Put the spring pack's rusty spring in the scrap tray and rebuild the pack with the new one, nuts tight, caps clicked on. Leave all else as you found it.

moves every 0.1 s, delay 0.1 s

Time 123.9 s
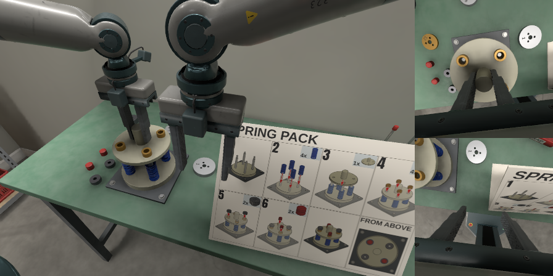C542 R496581316500600500596500472080e576489299 L450593355500600500596500472033e376505318 E517541

L501503498
L501504498
L501504499
L501503499
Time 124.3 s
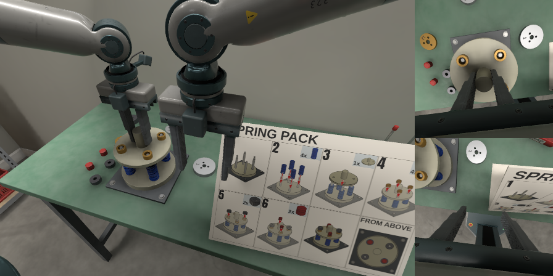C542 R496581316500600500596500472080e576489299 L450596355500600500596500472033e376506319 E517541

L501503498
L501503498
L501503498
L501503498
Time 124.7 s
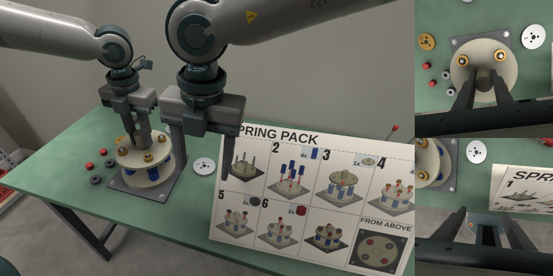C542 R496581316500600500596500472080e576489299 L450598355500600500596500472033e377507320 E517541

L501503498
L500503498
L501496499
L500496499
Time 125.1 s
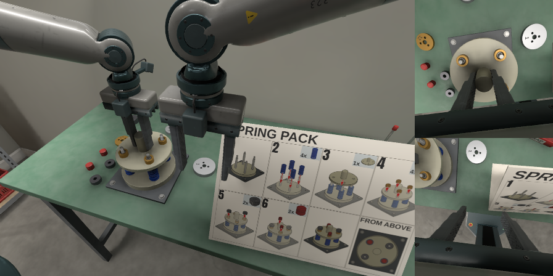C542 R496581316500600500596500472080e576489299 L450600355500600500596500472033e377507320 E517541

hold
hold
hold
hold
L501499498500500500514
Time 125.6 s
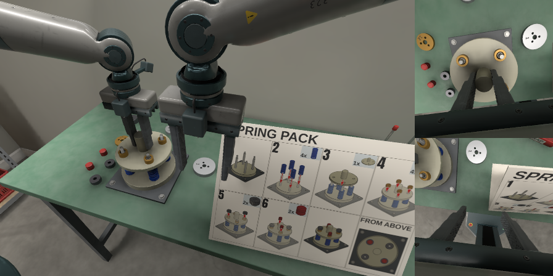C542 R496581316500600500596500472080e576489299 L450600355500600500596500472033e377507320 E517541

L501499498500500500512
hold
hold
L500496499
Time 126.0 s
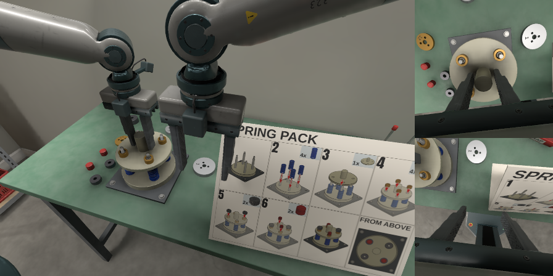C542 R496581316500600500596500472080e576489299 L450600355500600500596500472045e377507320 E517541

L500487499
L500475498
L500460498
L497452497501499500500
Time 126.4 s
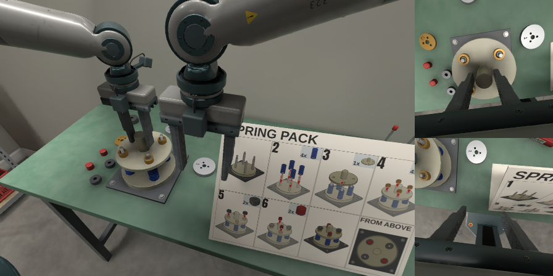C542 R496581316500600500596500472080e576489299 L450594355500600500596500472045e376505318 E517541

L487453495500495500500e488492482
L477465491500491501500
L469484489500485501500
L466500488500481501503
